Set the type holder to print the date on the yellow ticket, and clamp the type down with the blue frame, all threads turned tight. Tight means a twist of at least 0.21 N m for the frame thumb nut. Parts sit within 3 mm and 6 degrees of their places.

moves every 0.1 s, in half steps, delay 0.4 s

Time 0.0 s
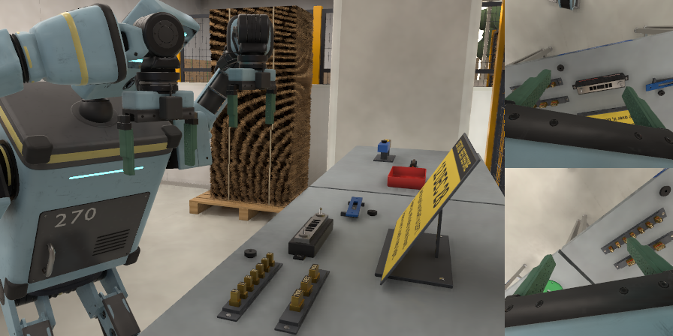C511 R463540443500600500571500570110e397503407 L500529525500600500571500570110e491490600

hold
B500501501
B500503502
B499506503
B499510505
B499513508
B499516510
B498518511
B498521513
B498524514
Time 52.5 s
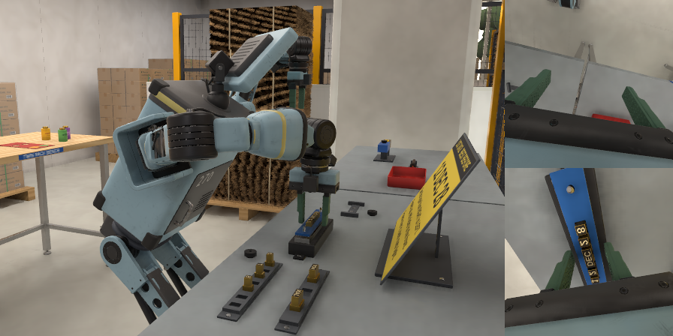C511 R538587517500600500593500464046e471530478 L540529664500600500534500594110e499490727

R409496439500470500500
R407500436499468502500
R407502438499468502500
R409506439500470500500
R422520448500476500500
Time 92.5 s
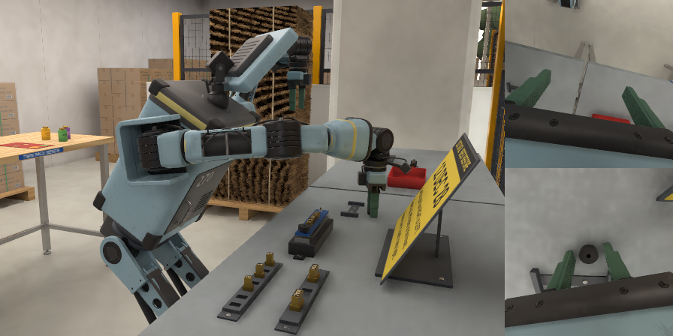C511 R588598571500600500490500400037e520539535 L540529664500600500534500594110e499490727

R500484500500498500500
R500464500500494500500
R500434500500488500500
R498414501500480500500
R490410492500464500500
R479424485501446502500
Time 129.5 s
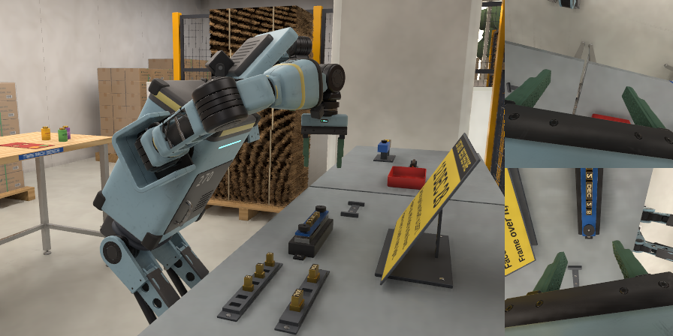C511 R545556536500600500401500513070e484515491 L540529664500600500534500594110e499490727

done
